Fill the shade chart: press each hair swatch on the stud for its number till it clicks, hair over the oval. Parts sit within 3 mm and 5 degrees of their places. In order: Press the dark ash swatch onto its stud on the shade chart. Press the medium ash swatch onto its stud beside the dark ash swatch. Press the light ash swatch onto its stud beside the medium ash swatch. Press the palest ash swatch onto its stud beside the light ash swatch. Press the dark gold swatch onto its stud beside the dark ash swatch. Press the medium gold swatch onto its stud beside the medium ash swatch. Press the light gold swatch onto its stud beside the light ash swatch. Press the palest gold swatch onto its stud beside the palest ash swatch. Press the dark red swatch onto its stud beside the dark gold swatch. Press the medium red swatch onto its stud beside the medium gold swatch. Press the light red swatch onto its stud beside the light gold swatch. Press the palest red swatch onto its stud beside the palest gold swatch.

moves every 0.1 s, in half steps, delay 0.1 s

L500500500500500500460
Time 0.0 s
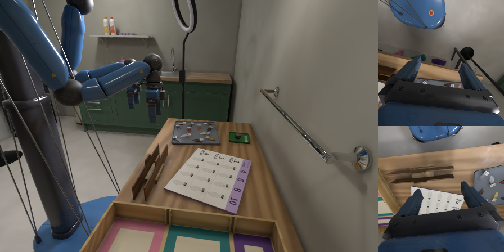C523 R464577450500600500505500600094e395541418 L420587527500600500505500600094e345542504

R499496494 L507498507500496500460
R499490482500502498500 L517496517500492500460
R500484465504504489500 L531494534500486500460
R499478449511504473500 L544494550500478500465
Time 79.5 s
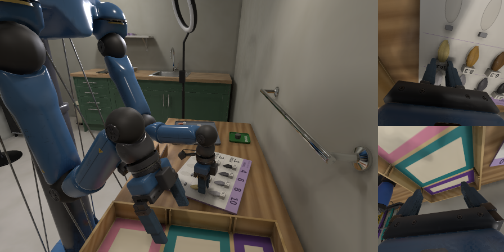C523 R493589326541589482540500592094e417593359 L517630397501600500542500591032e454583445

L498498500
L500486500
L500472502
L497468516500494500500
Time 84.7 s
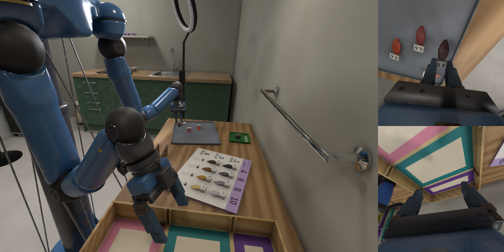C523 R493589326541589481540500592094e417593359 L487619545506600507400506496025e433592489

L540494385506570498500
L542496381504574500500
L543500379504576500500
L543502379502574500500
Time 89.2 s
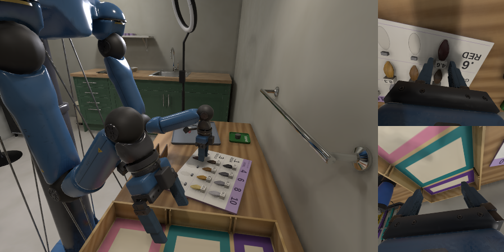C523 R493589326542589482540500592094e417593359 L520628450501600500542500591038e444590467

L499472510500494496500
L494470526499486492500
L488478551497470490500
L487484577497454492500
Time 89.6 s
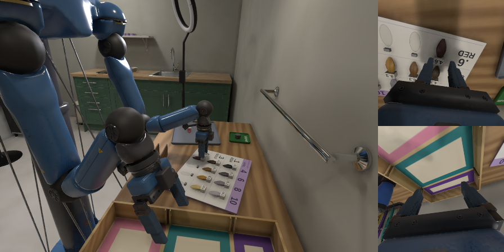C523 R493589326541589482540500592094e417593359 L520623453504600499537499593038e444591467

L483490601496440494500
L480494617498430496500
L477498625498424496500
L477500627498424498500
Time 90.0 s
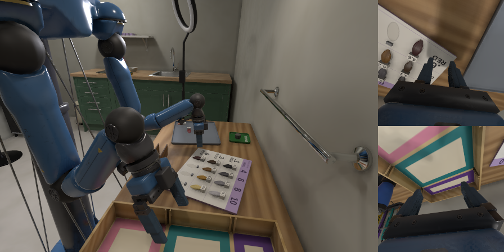C523 R493589326542589482540500592094e417593359 L516620474509600500495501600038e437593473

L477500627496424500500
L479500627496422502500
L479502629498422502500
L479506629498424504500
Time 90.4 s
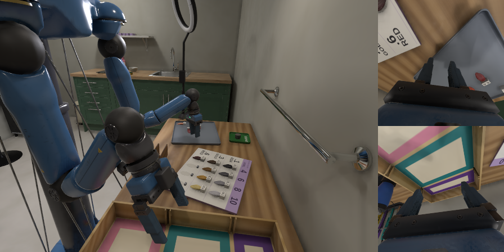C523 R493589326542589482540500592094e417593359 L511620501510600502441504580038e436593478

L479508627496424506500
L477510627493424508500
L480512615495430508500
L483514595495442508500
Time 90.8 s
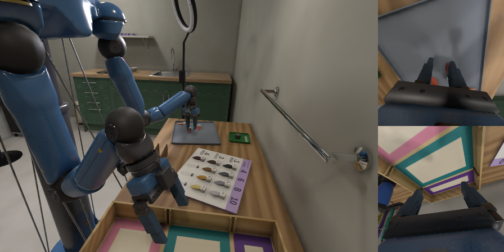C523 R493589326542589482540500592094e417593359 L506622529504600502406503534038e441590487

L489512567498458506500
L493508544500472502500
L496504522502486500500
hold
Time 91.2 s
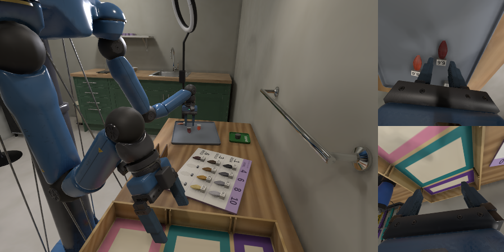C523 R493589326542589482540500592094e417593359 L503624545500600500400500501038e445587495

L500498500500500500500
hold
hold
L500512500500498500500
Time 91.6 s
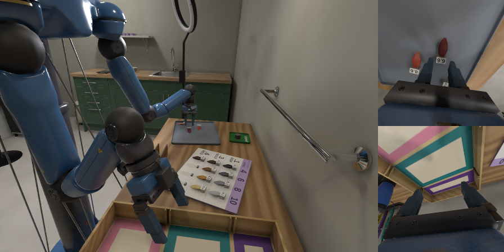C523 R493589326542589482540500592094e417593359 L503624546500600500400500499038e445587496

L500530500500496500500
L500536500
L500530498500498500474
L500518498
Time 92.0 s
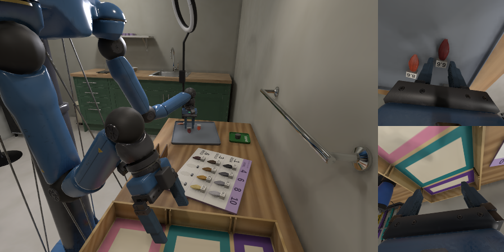C523 R493589326541589482540500592094e417593359 L503630546500600500400500497038e444588495

hold
hold
L500500500
hold
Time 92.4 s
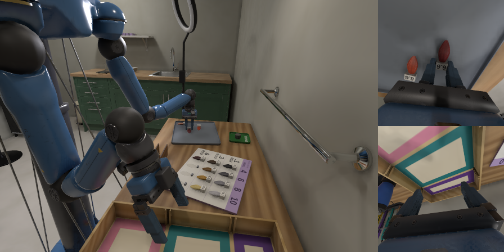C523 R493589326542589482540500592094e417593359 L503632546500600500400500497025e444588495

hold
L500488500
L500470500
L501458490502506500500
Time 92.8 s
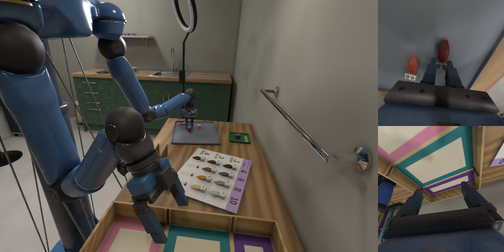C523 R493589326541589482540500592094e417593359 L503630546500600500400500497025e444588495

L502458474502514498500
L504466448502528496500
L505476422504542494500
L509484400507552492500
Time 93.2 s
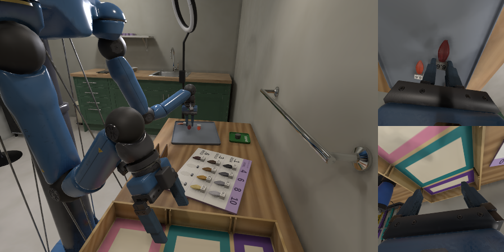C523 R493589326541589481540500592094e417593359 L504622538502600502401502512025e443589492

L510490382507562492500
L511494374504566494500
L511498372504566498500
L511500372502568500500
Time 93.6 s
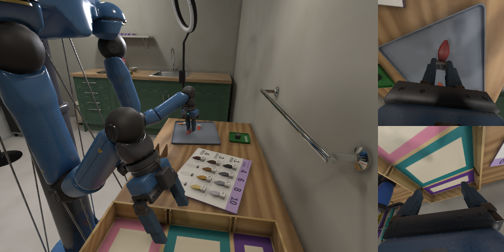C523 R493589326541589482540500592094e417593359 L506620512509600505417505556025e435593481

L511502372502568500500
L511502372502568500500
L513500373500568500500
L513502373500568500500
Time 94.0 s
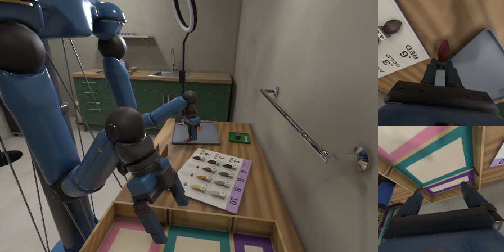C523 R493589326541589481540500592094e417593359 L509620484510599503456502590025e430594474

L513504373502568502500
L511506370502566504500
L513508371502566504500
L512510385502562506500
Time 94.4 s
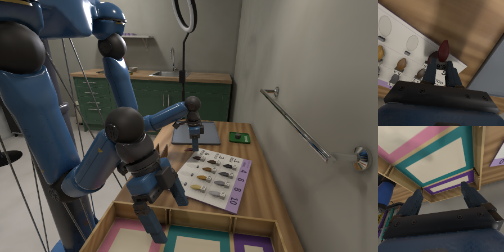C523 R493589326541589481540500592094e417593359 L511621456509600500505500600025e433593470

L511508405501552508500
L507508430502538506500
L505506458500524504500
L501502480500512502500
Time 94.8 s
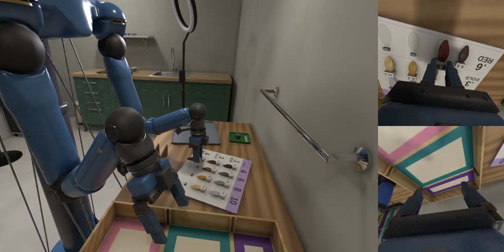C523 R493589326541589482540500592094e417593359 L513623437504600499539499592025e440591464

L501500492
hold
hold
L500502500
L500512500500500504500
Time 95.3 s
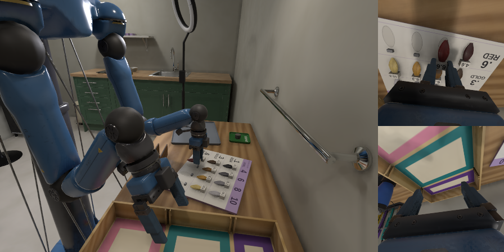C523 R493589326542589482540500592094e417593359 L513623435503600499542499591025e441591463

L500524500502500506500
L502526500502500504500
L500522500
L500524500
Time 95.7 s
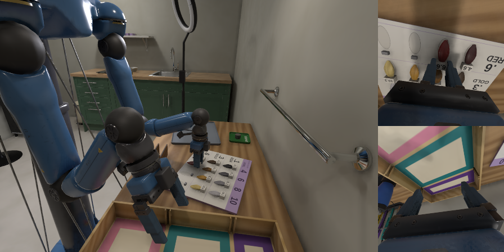C523 R493589326541589482540500592094e417593359 L513628435500600500543500591025e442591463

L500530500
L500530500
L502536500
L502520502
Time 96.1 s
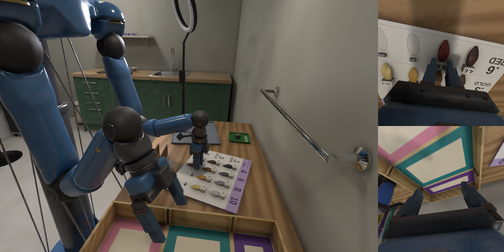C523 R492589326542589482540500592094e416593359 L513630435501600500542500591025e441591463

L500500502
L500496500
L500494500
hold
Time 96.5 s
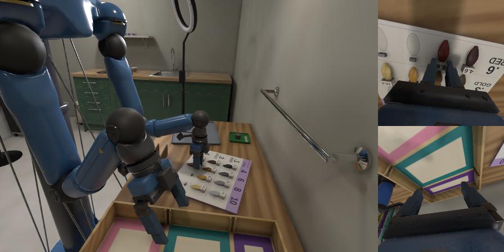C523 R494590326541589482540500592094e417593359 L513630435500600500543500591025e441591463

hold
L502494500500500500513
hold
hold
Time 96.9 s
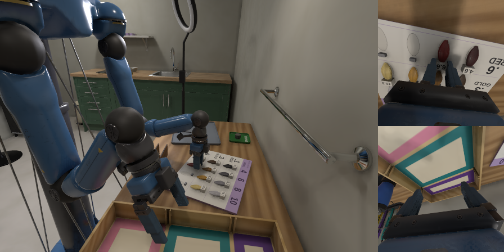C523 R493589326541589482540500592094e417593359 L513630436500600500543500590025e441591463

hold
L498500500
hold
L498498500
L500486500
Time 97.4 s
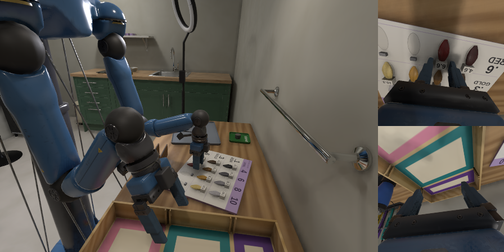C523 R493589326542589482540500592094e417593359 L513629435501600500543500591038e441591463

L500472504500498498500
L501468516498492494500
L502470534497484492500
L504476562497474490500
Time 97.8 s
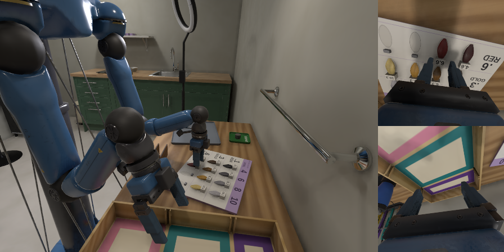C523 R493589326541589482540500592094e417593359 L514624437503600499540500592038e441591464

L504484586497462492500
L507492607496452496500
L508494621498448498500
L507496625500446498500
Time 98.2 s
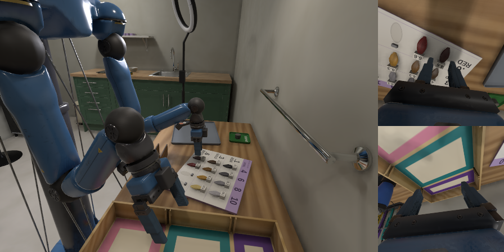C523 R493589326542589482540500592094e417593359 L515620455509600498514501599038e437592469

L507500625500444500500
L509500625500444502500
L509500625500444502500
L509500627498444502500
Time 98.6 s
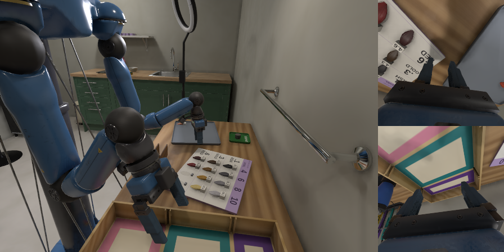C523 R493589326542589482540500592094e417593359 L516620482509600500472502596038e438592474

L507500627498444504500
L509500627498444506500
L509500627497444508500
L509502627497444508500
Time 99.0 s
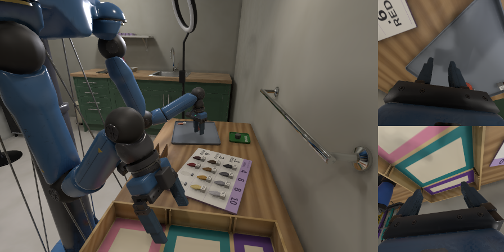C523 R493589326542589482540500592094e417593359 L518620510506600501435503576038e445590483

L509506627497444508500
L509508625500444506500
L509510623500444502500
L507512605500452500500
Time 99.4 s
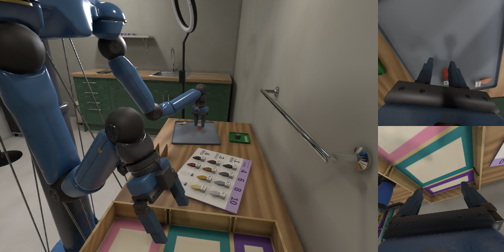C523 R493589326542589482540500592094e417593359 L520621537500600500409500542038e455583496

L506512583502462500500
L504508556502474500500
L504504532502484498500
L503502514
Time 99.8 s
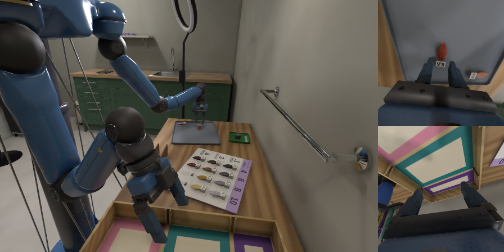C523 R493589326542589482540500592094e417593359 L521624556499600499401500513038e460577506

hold
hold
hold
hold
L498520500
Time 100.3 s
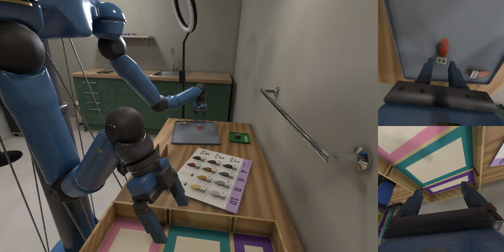C523 R493589326542589482540500592094e417593359 L521624558500600500401500510038e460576507

L498538500500498502500
L498536500
L500524500500500500474
L500512500
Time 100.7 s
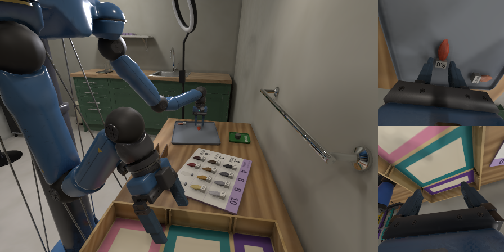C523 R493589326541589482540500592094e417593359 L521630558499600500400499509038e460576507

hold
hold
hold
hold
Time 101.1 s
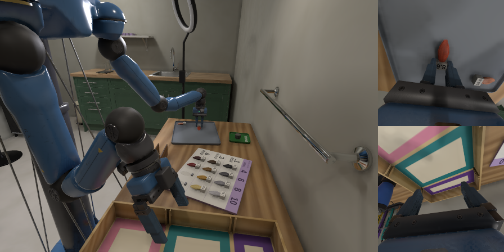C523 R493589326542589482540500592094e417593359 L521632558500600500400500510025e460577507

L500496500
L500480500
L498464496500502500500
L497458484500506500500
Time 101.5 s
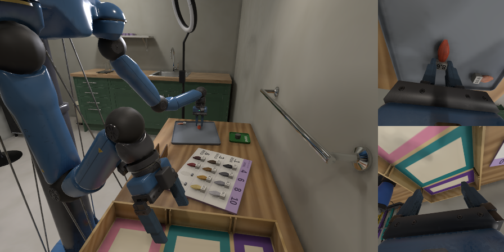C523 R493589326541589482540500592094e417593359 L521629558500600500400500510025e460577507

L496460466500514500500
L494470437500524500500
L490480413500534500500
L488488391500542500500
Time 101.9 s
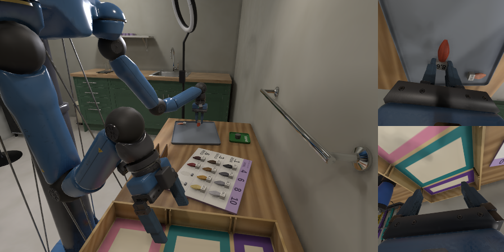C523 R493589326541589481540500592094e417593359 L520622548500600501403500524025e458580503

L486492379500548498500
L487496373502552496500
L487500373505552492500
L485502373503550492500
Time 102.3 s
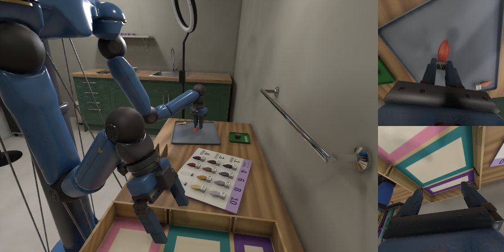C523 R493589326541589481540500592094e417593359 L517620522503600503418501557025e449587489

L485500373502550494500
L487500373502550496500
L487502371500550496500
L487502371500552498500
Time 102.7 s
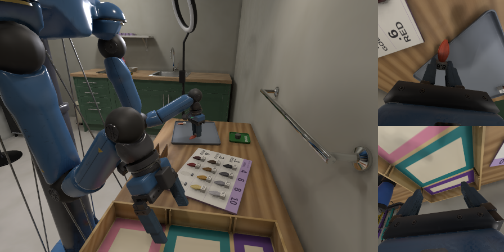C523 R493589326541589481540500592094e417593359 L514620494509600503445502583025e438592477

L487500371500552498500
L487500373500550500500
L487502373500550500500
L487504371500552502500
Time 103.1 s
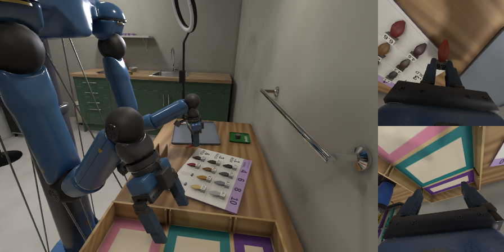C523 R493589326541589481540500592094e417593359 L511620466510599501480501598025e432593472

L487506371500552504500
L489508371500550504500
L489508375500550504500
L490508391502544506500
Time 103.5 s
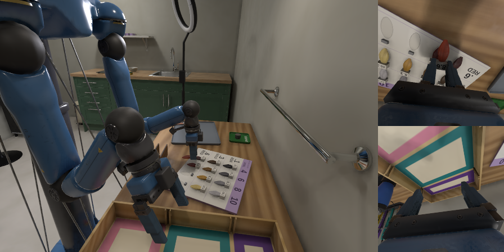C523 R493589326541589481540500592094e417593359 L508621438508600498518500598025e434593467

L490510413502534506500
L494508441502524506500
L498504466502514504500
L499502484500506502500
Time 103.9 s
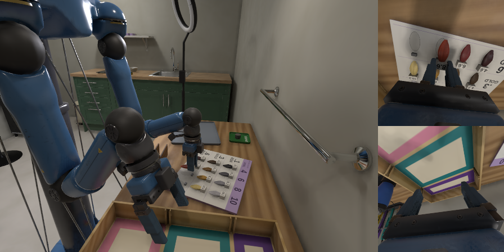C523 R493589326541589482540500592094e417593359 L506623422503600499541500591025e439591460

hold
hold
hold
L502514500502502502500
L502528500504504504500
